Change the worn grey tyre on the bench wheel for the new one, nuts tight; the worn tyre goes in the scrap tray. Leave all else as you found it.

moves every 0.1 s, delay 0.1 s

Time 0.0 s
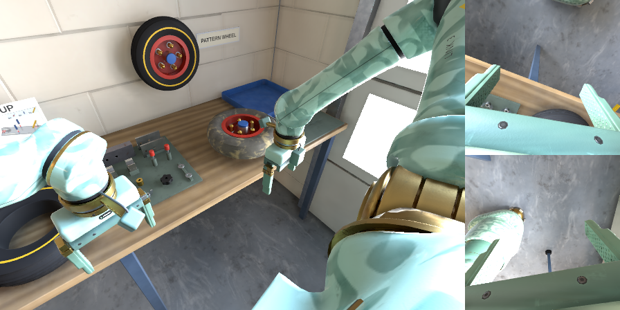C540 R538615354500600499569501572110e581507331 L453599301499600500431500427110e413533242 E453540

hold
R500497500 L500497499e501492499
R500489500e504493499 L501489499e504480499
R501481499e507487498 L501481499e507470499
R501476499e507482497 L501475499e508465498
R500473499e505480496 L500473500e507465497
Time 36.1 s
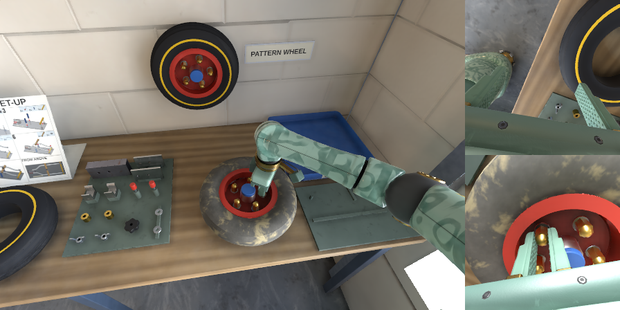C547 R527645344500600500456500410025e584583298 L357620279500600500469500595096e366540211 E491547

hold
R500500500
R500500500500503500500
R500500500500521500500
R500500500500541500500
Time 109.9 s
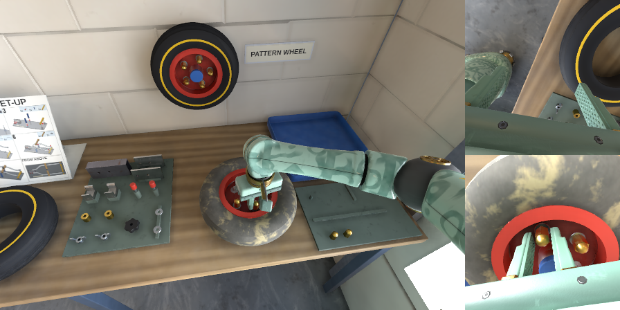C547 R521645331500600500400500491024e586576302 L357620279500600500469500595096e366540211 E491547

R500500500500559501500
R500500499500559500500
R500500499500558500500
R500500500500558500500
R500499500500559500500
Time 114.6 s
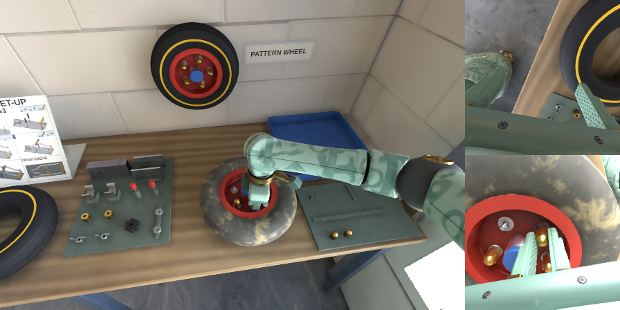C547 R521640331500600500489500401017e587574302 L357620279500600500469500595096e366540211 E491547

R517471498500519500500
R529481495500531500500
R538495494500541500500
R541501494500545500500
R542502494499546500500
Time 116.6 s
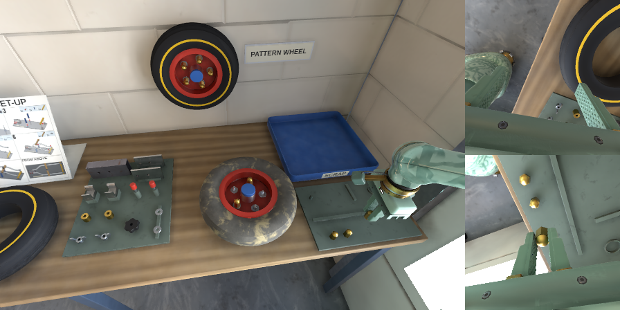C547 R599643320500600499516501599017e634554267 L357620279500600500469500595096e366540211 E491547

R504541499501531499500
R500534500501522499500
R499525500500514500500
R499517499500507500500
R500511499
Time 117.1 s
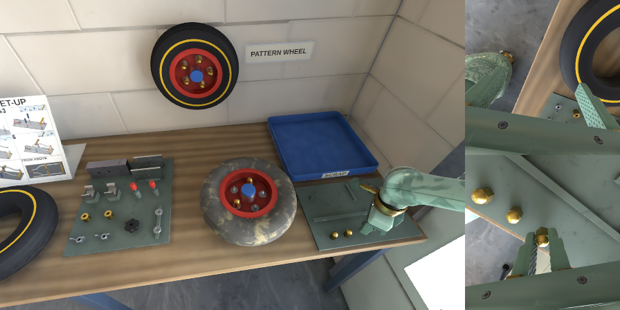C547 R601661320500600499558501581017e630562270 L357620279500600500469500595096e366540211 E491547

hold
R500500500
hold
hold
R500500500500500501510
hold
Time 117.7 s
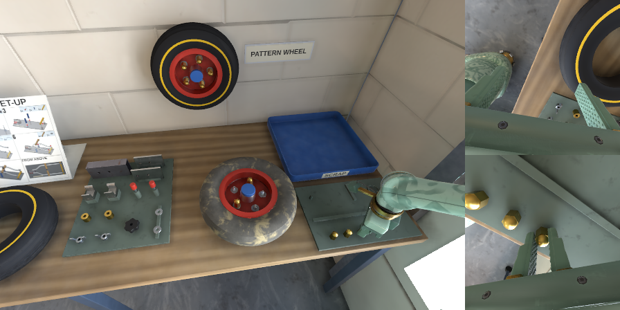C547 R601663320500600499559501581027e630563271 L357620279500600500469500595096e366540211 E491547

hold
hold
R500495500
R500485500
R495473502501503500500
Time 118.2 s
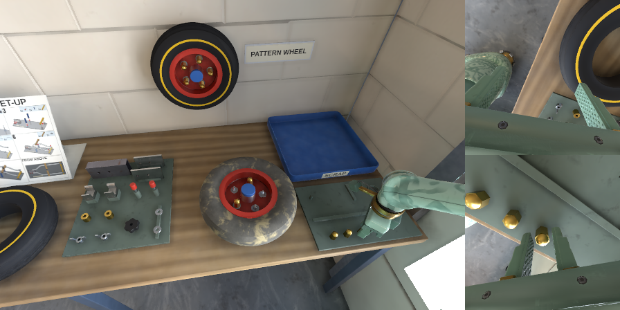C547 R601659320499600500559501580027e631561270 L357620279500600500469500595096e366540211 E491547

R485463506500507500500
R474457510500512500500
R465454514500517500500
R455459518500524500500
R445470522499531500500e478505535
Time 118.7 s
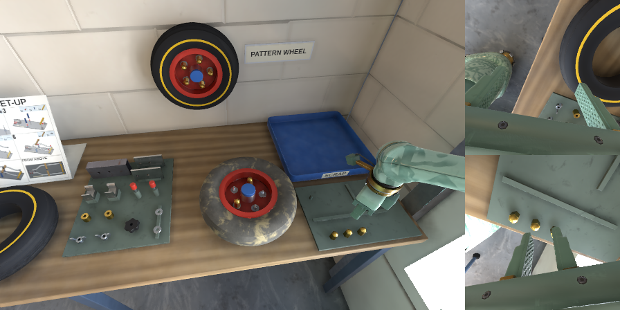C547 R585638326500600501579500561027e630557274 L357620279500600500469500595096e366540211 E491547

R437483525499536501500
R433493527500540500500
R432499527500542500500
R432500527501543501500
R432500527501543501500
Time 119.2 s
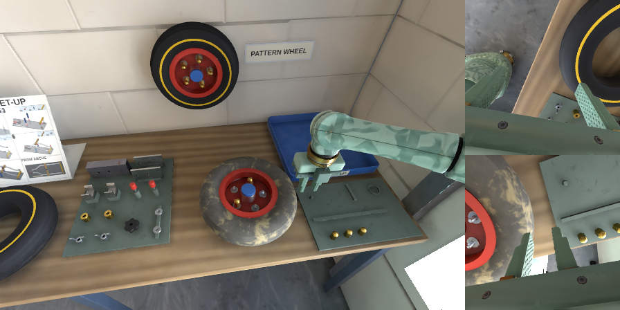C547 R550634341500600500600500491027e606563298 L357620279500600500469500595096e366540211 E491547

R432501527501542501500
R438502524501539500500
R448503520500535501500
R464507514501529501497
R482512507501523501500
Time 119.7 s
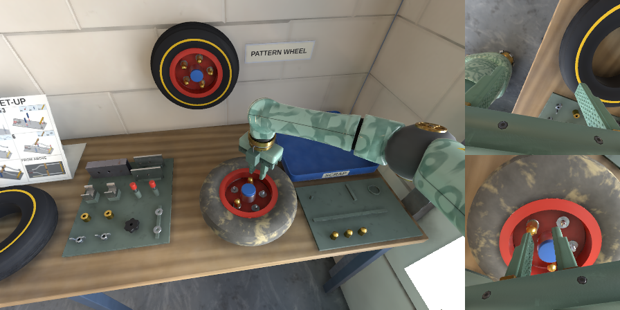C547 R519635353500600500571499429024e576565310 L357620279500600500469500595096e367540211 E491547

R495512503501516501500
R500507501
hold
R500500499500500500500
hold
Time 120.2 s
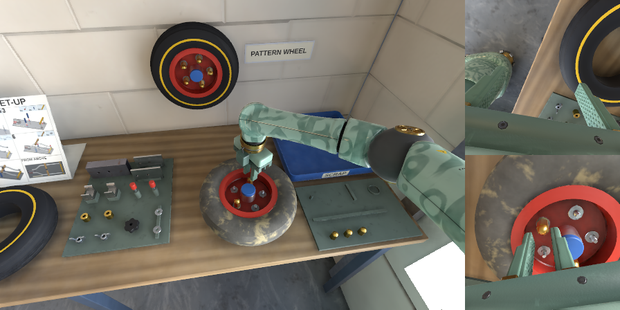C547 R518639353500600500560500420024e573566309 L357620279500600500469500595096e366540211 E491547

hold
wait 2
R501507500
R501515500
R501517500
R501514500
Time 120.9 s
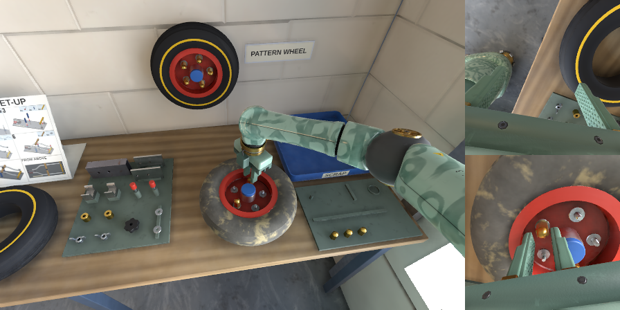C547 R518643354500600500560500420024e572569309 L357620279500600500469500595096e366540211 E491547

R501508500
R500502500501501500489
hold
R500499500500500500500
hold
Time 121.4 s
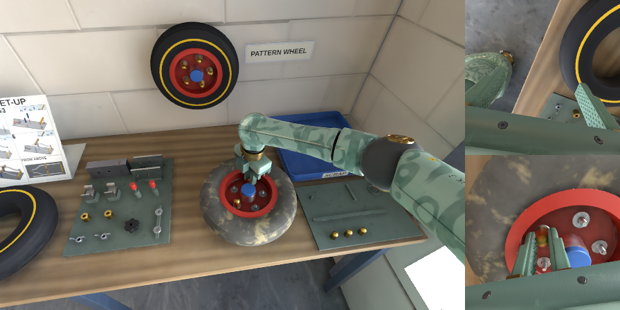C547 R518646354500600500560500420017e571570308 L357620279500600500469500595096e366540211 E491547

R500499500500497500492
R500499500500484500492
R500499500500468500492
R500499500500454500500
R500499500500445500500
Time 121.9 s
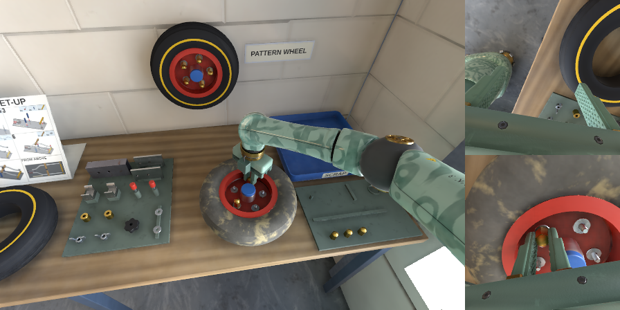C547 R518646354500600500588500453016e571571308 L357620279500600500469500595096e366540211 E491547

R500499499500442500500
R501499499500442500500
R501499499500442500500e500498501
R501499499500441499500
R501499499500441499500
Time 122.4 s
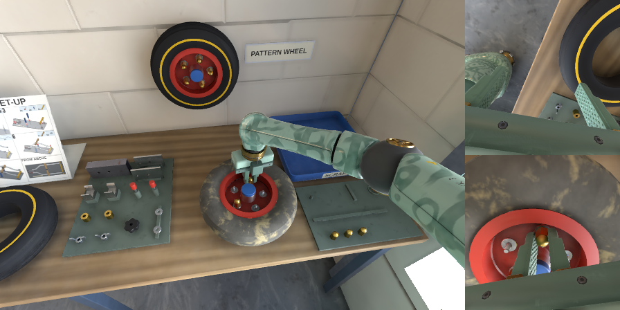C547 R518646354499600500587501549016e571571307 L357620279500600500469500595096e366540211 E491547

R501499499500441499500
R501499499500441499500
R501499500500442499500
R501499500500442499500
R501499500500441499500
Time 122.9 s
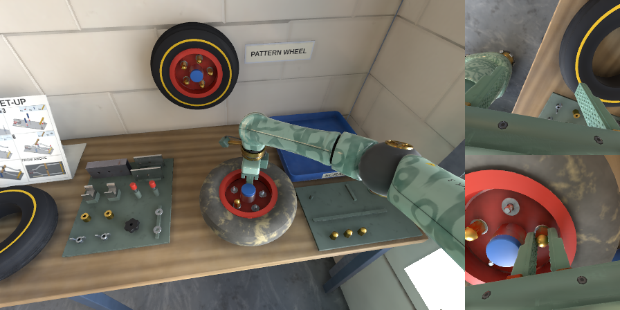C547 R518646354499600500483500599016e571573307 L357620279500600500469500595096e366540211 E491547

R501499500500441499500
R501499500500441499500
R501499500500442499500e500498501
R501499500500442500500
R501499500500441500500
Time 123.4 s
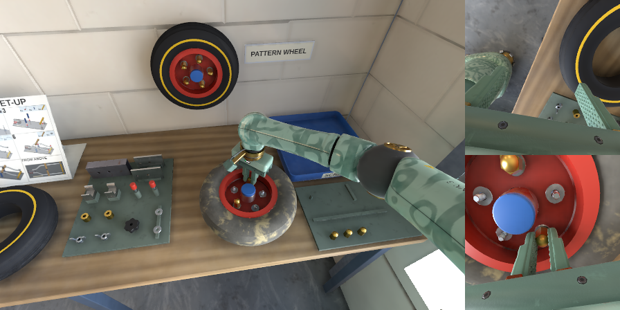C547 R518646354500600500407500538016e571573307 L357620279500600500469500595096e366540211 E491547

R501499500500441499500
R501499500500442499500
R501499500500443500500
R501499500500450500500
R501499500500460500500
